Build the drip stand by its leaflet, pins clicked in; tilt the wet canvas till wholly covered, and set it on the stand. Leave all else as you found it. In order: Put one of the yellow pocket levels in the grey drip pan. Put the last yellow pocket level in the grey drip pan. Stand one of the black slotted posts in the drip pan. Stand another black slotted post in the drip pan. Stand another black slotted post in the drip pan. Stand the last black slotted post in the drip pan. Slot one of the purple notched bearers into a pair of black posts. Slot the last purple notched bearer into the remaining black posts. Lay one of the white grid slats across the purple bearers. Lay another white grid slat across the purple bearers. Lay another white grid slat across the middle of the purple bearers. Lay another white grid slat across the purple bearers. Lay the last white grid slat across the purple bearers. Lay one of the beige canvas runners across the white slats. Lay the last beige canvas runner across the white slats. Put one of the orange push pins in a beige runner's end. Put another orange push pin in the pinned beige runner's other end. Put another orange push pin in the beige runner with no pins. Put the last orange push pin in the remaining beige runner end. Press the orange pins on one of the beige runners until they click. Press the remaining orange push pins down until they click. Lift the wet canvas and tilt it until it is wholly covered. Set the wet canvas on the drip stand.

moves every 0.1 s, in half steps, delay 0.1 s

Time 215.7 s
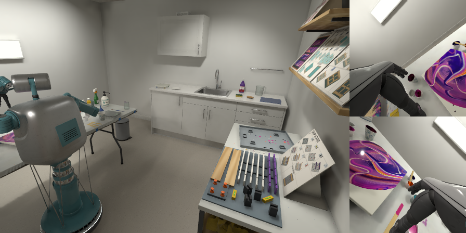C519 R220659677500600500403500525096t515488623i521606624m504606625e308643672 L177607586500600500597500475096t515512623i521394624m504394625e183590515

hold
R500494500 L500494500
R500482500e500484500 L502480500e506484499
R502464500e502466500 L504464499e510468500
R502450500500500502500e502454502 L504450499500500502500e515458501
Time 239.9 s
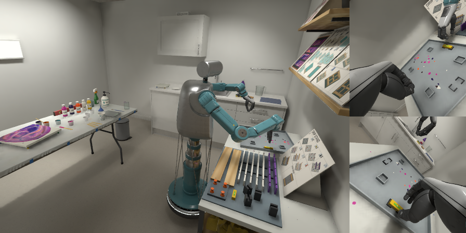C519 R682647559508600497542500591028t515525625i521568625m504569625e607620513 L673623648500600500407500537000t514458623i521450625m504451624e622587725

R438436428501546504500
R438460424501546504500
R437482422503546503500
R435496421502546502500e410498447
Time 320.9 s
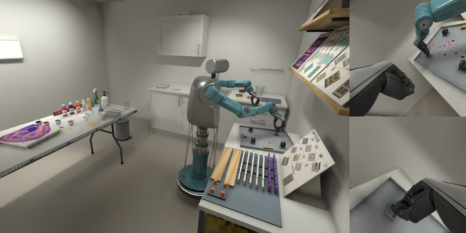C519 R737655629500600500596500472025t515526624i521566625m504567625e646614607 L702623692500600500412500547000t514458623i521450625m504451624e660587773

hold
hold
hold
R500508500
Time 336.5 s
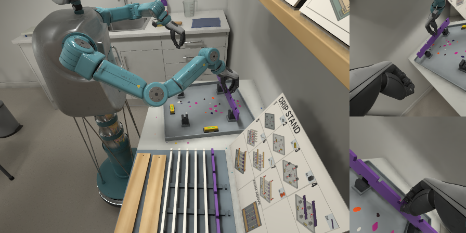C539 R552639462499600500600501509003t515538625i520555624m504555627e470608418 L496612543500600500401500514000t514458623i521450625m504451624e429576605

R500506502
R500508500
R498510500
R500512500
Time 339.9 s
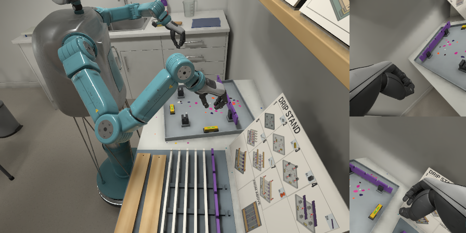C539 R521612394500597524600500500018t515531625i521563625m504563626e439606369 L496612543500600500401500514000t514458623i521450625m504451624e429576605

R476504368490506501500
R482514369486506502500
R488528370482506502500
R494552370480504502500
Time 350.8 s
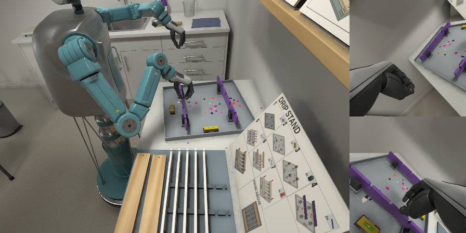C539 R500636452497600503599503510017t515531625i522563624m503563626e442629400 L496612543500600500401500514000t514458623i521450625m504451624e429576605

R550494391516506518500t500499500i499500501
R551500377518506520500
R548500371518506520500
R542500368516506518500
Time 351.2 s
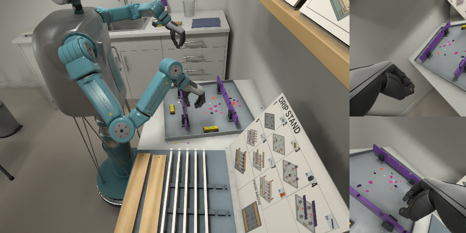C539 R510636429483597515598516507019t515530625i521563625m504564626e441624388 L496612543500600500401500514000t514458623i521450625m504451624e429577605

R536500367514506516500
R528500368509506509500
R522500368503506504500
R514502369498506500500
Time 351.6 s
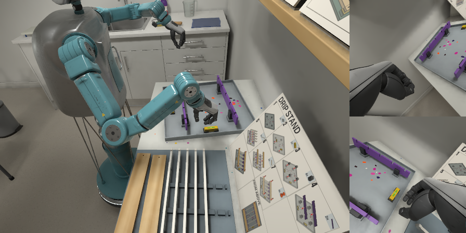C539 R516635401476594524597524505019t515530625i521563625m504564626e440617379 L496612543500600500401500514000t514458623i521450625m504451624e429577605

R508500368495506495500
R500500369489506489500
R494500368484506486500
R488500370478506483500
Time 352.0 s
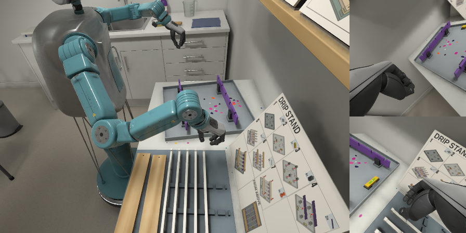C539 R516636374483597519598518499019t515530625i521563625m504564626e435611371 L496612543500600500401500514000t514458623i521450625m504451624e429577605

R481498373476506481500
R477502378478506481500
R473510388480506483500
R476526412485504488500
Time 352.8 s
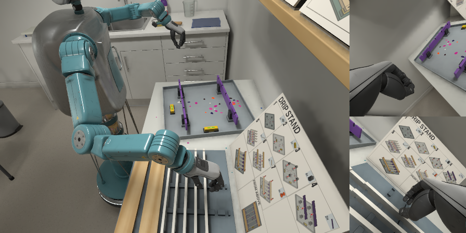C539 R510643339501600500600499492019t515530625i521563625m504564626e423612366 L496612543500600500401500514000t514458623i521450625m504451624e429577605

R500506500
hold
hold
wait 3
R500498500
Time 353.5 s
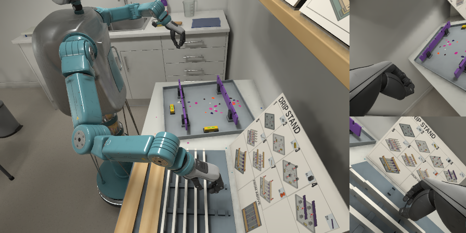C539 R510643339500600500600500492019t515530625i521563625m504564626e423612367 L496612543500600500401500514000t514458623i521450625m504451624e429576605

hold
hold
hold
R502514502
R502528502
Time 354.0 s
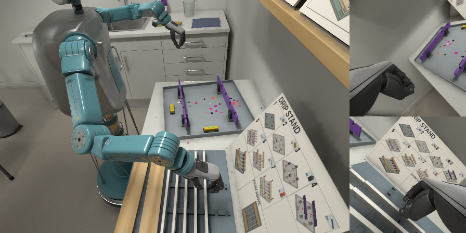C539 R510643339500600500600500492019t515530625i521563625m504564626e423612367 L496612543500600500401500514000t514458623i521450625m504451624e429576605

R502538500500502502500
R502542500
R502540500
R500532500
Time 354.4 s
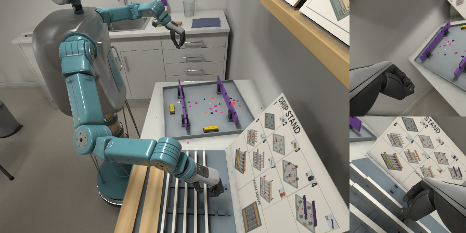C539 R511651339499600500600501491019t515530625i521563625m504564626e423614369 L496612543500600500401500514000t514458623i521450625m504451624e429577605

R500518500
hold
hold
hold
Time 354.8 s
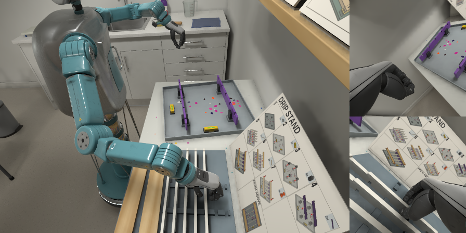C539 R511654339500600500600500491019t515530625i521563625m504564626e423615369 L496612543500600500401500514000t514458623i521450625m504451624e429576605

Rt500507500i501493499m500496501
hold
Rt501508499i500493498m500496500
Rt501509498i499493497m500495499
Rt502511498i499493498m500494499
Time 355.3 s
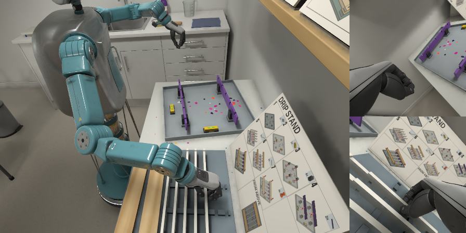C539 R511654339499600500600501491006t515537624i521556624m504559626e423615369 L496612543500600500401500514000t514458623i521450625m504451624e429577605

Rt501512497i499493498
Rt501513496i500493498m500496499
Rt501513496i500492497m500494498
Rt501514496m500493497
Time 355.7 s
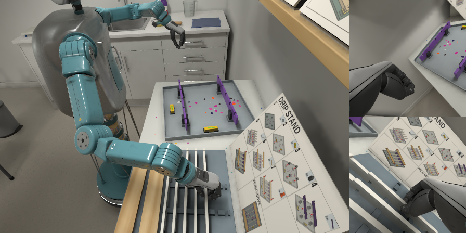C539 R511654339500600500600500491003t515538625i522556625m504557626e423615369 L496612543500600500401500514000t514458623i521450625m504451624e429577605

Rt500514495m500492496
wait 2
R500496500
R500488500
R500470500
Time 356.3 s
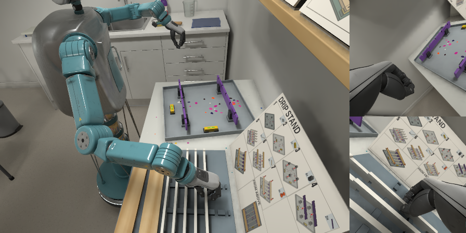C539 R511653339499600500600501491003t515538625i522556624m503556626e423615369 L496612543500600500401500514000t514458623i521450625m504451624e429577605

R500450500e503490494
R499428506500498498500
R496418516500496500500
R492420533500490500500
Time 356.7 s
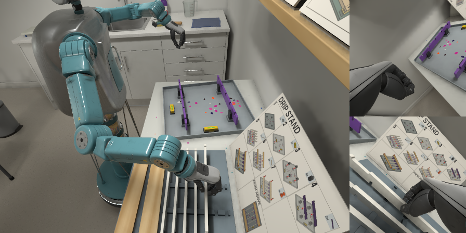C539 R511642340500600500600500492003t515538625i522556624m503556626e423612367 L496612543500600500401500514000t514458623i521450625m504451624e429576605

R489432555500482500500
R484454581500476500500
R482474599500470502500
R480490610502466502500
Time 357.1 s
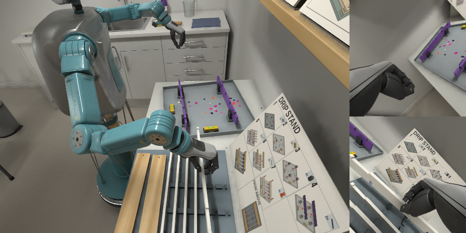C539 R508630353500600499600500505003t515538625i522556624m503556626e421612366 L496612543500600500401500514000t514458623i521450625m504451624e429576605

R484498617502464502500
R485500621502462500500
R487502621502462500500
R491502622502462502500
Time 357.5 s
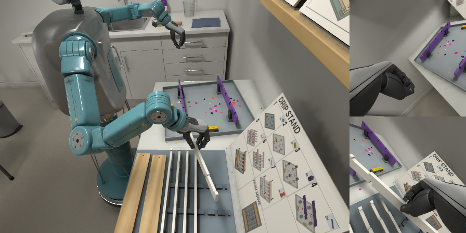C539 R504629377500600499595500531003t515538625i522556624m503556626e420615369 L496612543500600500401500514000t514458623i521450625m504451624e429576605

R493500622502462502500
R497500623502462500500
R499500621502462500500e540508519
R501500621502462500500e551508526
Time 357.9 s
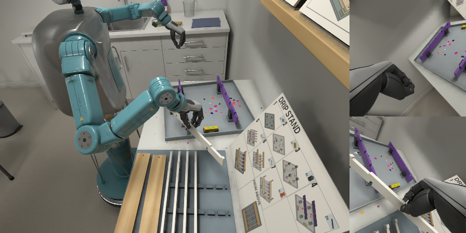C539 R503630401499600498584501555003t515538625i522556624m503556626e426616371 L496612543500600500401500514000t514458623i521450625m504451624e429576605

R505500622502462500500e559508531
R507500622502462500500e564508538
R509500622502464500500e569508549
R513498623502464500500e571508559
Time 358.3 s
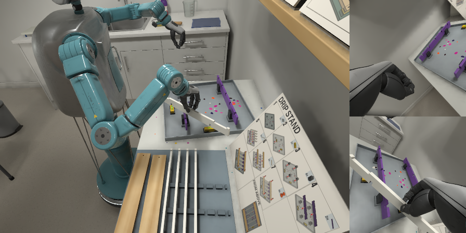C539 R504630426499600498566502575003t515538625i522556624m503556626e439617379 L496612543500600500401500514000t514458623i521450625m504451624e429577605

R515498621502462500500e572506569
R518500619500462500500
R522500620500464500500
R524498618500464500500
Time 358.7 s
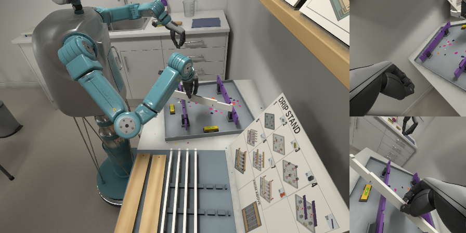C539 R507630451499600498544502590003t515538625i522556624m503556626e454618394 L496612543500600500401500514000t514458623i521450625m504451624e429576605

R526498618502464500500
R528500616502464500500
R530500617502464500500
R532498615500464500500
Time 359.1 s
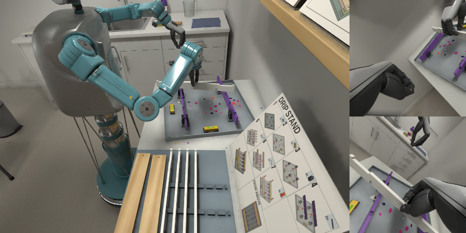C539 R513630476498600498519503598003t515538625i522556624m503556626e466613413 L496612543500600500401500514000t514458623i521450625m504451624e429576605

R533498611500466498500
R531500594500470498500e537444579
R527504576502476498500e528448568
R520512553502484498500e514466552
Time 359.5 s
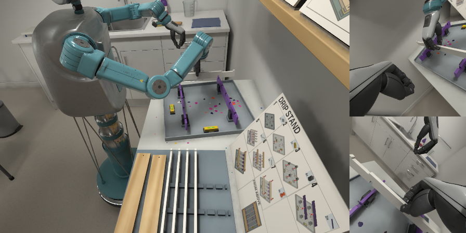C539 R519630497499600496495504600003t515538625i522556624m503556626e474602431 L496612543500600500401500514000t514458623i521450625m504451624e429576605

R512522534502490500500e504484537
R506524515
R503518504
R502508500500500498500
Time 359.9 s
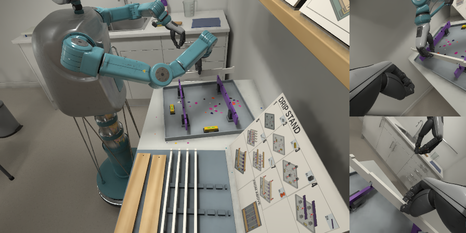C539 R521634503499600497489503599003t515538625i522556624m503556626e475600437 L496612543500600500401500514000t514458623i521450625m504451624e429576605

R500502500
hold
hold
hold
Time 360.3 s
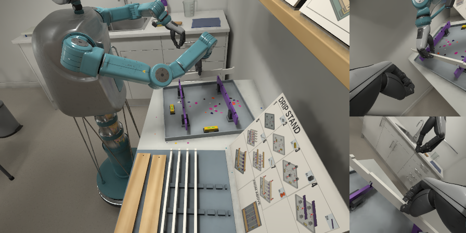C539 R521634503500600497489503599003t515538625i522556624m503556626e475600436 L496612543500600500401500514000t514458623i521450625m504451624e429576605

R500502498502502500500
R500504498504502502500
R500506498504504502500
R500506500504504502500
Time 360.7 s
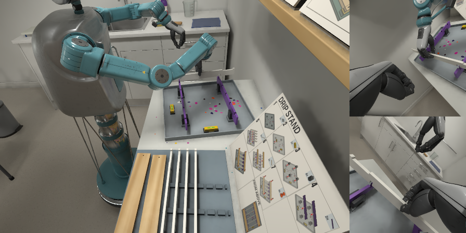C539 R521635503499600499490501600003t515538625i522556624m503556626e474601436 L496612543500600500401500514000t514458623i521450625m504451624e429576605

R500508500
R498510500
R498510500
R500512500
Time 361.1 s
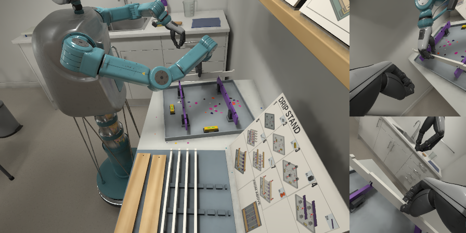C539 R521637503498600500491500600003t515538625i522556624m503556626e474602435 L496612543500600500401500514000t514458623i521450625m504451624e429576605

R500516500
R500520500
R500520500
R500522500
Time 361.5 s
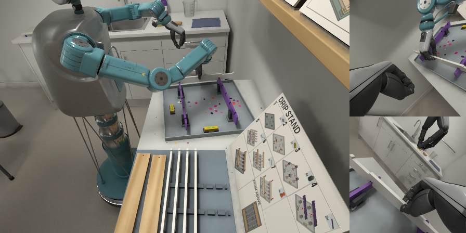C539 R521641503498600500491500600003t515538625i522556624m503556626e473603436 L496612543500600500401500514000t514458623i521450625m504451624e429576605

R500522500
R500520500
R500512500
hold
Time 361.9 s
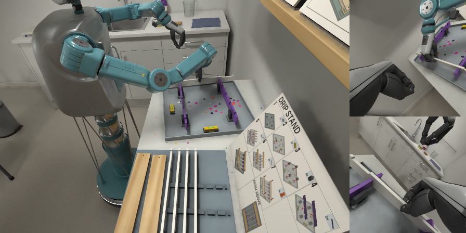C539 R521645503498600500491500600003t515538625i522556624m503556626e472605436 L496612543500600500401500514000t514458623i521450625m504451624e429576605

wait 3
R500502500t500503499i500496499m500499500
Rt500499500i500499500m500499500
R500494500i500501500m500501500
R500482498t500499500i500502500m500502500
R501464494t500499500i500503500m500503500
R500452486500504500500t500498500i500503500m500503500
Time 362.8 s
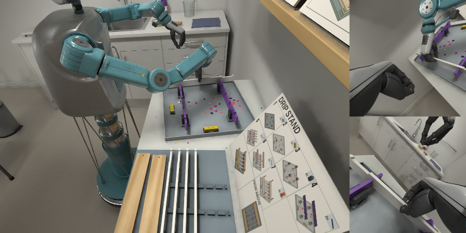C539 R521641503498600500491500600008t515535625i522558625m503558626e473604435 L496612543500600500401500514000t514458623i521450625m504451624e429576605

R496460463502512502500t500494499i500506500m500506499
R493478439505520507500i499505500
R489494406511528511500i499502501
R488500384515534512500t500499500i499500501m501501500
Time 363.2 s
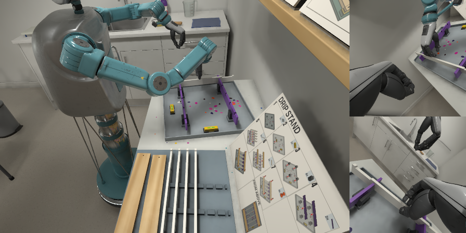C539 R520636494496600503502497600018t515531624i522563625m503563625e471608423 L496612543500600500401500514000t514458623i521450625m504451624e429576605

R486502369517538512500
R486500365519540512500
R486502365519540512500
R484502365517540510500
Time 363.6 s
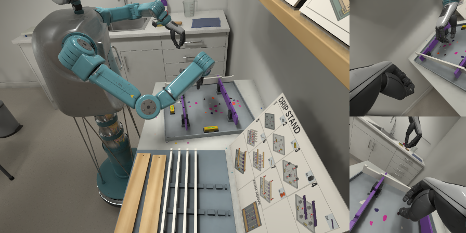C539 R517636467490598518530486594018t515530624i521563626m504564625e458617400 L496612543500600500401500514000t514458623i521450625m504451624e429576605

R484502365515540508500
R484502365515540506500
R482502365512540503500
R482500367508540501500
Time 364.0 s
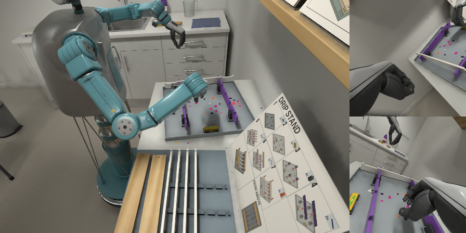C539 R514636440493595532556478580018t515530624i521563626m504564625e440619381 L496612543500600500401500514000t514458623i521450625m504451624e429576605

R482500369502540500500
R484502369498540500500
R484502369496540501500e432490465
R484500369492540503500e439490474
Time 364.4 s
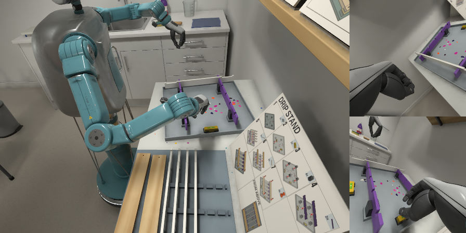C539 R511636412503594534577476560018t515530624i521563626m504564625e423617371 L496612543500600500401500514000t514458623i521450625m504451624e429576605

R484500371488540503500
R484500371483540504500i500501500
R484502371481540508500
R486502371479540509500
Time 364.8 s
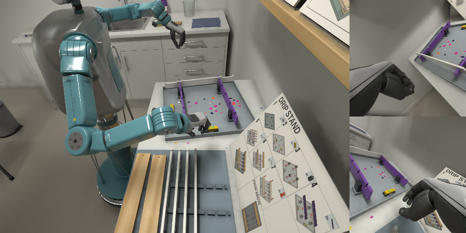C539 R508635385509597524591482537018t515530624i521563626m504564625e413613366 L496612543500600500401500514000t514458623i521450625m504451624e429576605

R486502371478540511500
R486502371480540514500
R487504375482540514500
R488512386484536514500
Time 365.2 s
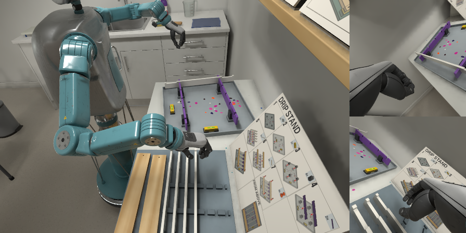C539 R505635358506599508599493511019t515530624i521564626m504564625e411608362 L496612543500600500401500514000t514458623i521450625m504451624e429576605

R491526410489528511500
R494538435491520507500
R496538463496512503500
R498526484498506502500
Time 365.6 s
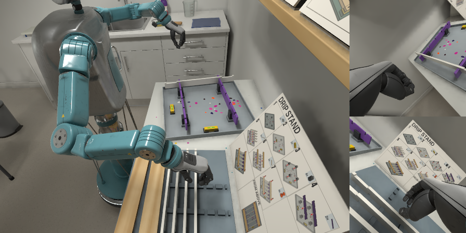C539 R503641340500600501600500494019t515530624i521564626m504564625e412607361 L496612543500600500401500514000t514458623i521450625m504451624e429576605

hold
R500506500
hold
hold
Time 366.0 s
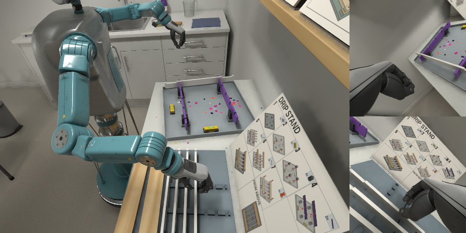C539 R503643339500600500600500492019t515530624i521564626m504564625e412607362 L496612543500600500401500514000t514458623i521450625m504451624e429576605

hold
R500514502
R500528502500502500500
R502540502
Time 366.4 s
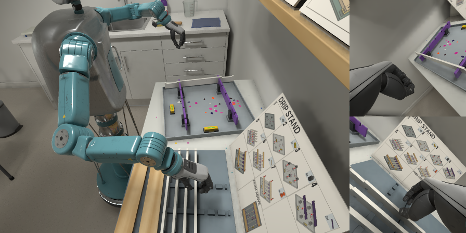C539 R503646339500600500600500492019t515530624i521564626m504564625e412608362 L496612543500600500401500514000t514458623i521450625m504451624e429576605

R502542500
R500540500
R500532500
R500520500
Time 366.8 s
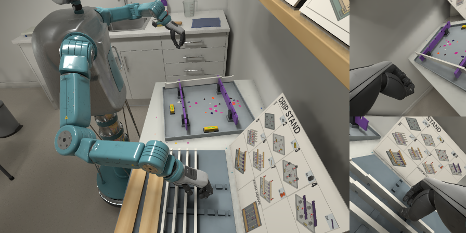C539 R503653339500600500600500491019t515530624i521564626m504564625e412611364 L496612543500600500401500514000t514458623i521450625m504451624e429576605

hold
hold
hold
Rt500507500i501493498m499496500
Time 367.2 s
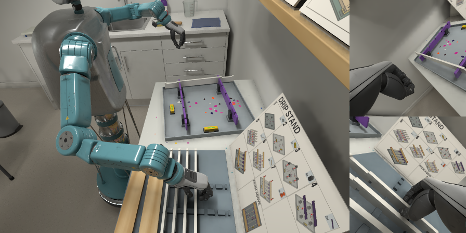C539 R503655339500600500600500491019t515530624i521564626m504564625e412611365 L496612543500600500401500514000t514458623i521450625m504451624e429576605

hold
Rt501507500i500494499m500496501
Rt502508498i499495499m500496500
Rt502510498i499495499m500496500
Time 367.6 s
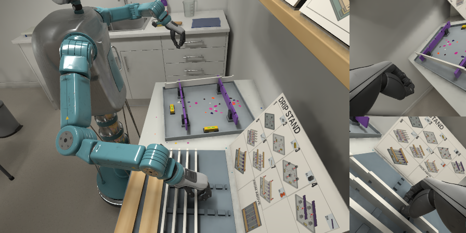C539 R503655339500600500600500491006t515537625i521557624m504559626e412611365 L496612543500600500401500514000t514458623i521450625m504451624e429576605

Rt501512497i499494498m500495499
Rt501512497i500493498m501495500
Rt501513496i500492497m501495499
Rt501514496m501494499
Rt500514495m501492497
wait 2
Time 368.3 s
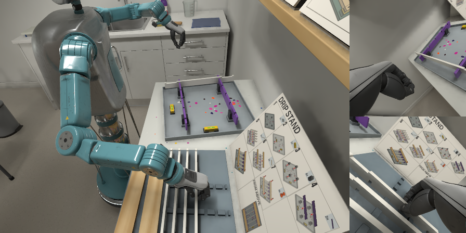C539 R503655339500600500600500491003t515539625i522557624m505557627e412611365 L496612543500600500401500514000t514458623i521450625m504451624e429576605

hold
R500498500
R500490500
R500472500
R500450502
